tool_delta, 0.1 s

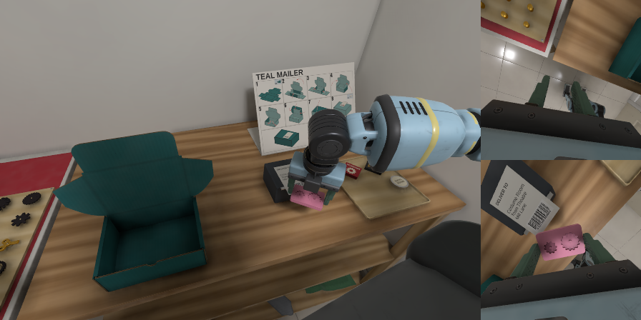R 174 443 364, 7 99 14, 91 0 -41, 80. L -426 427 82, -6 99 14, 91 0 41, 41. Base. Head -24 42. Camera 1361, 0 67 74, 100 0 0

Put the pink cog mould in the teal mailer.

R463450494502500488498 L500500500500500500500 E501500
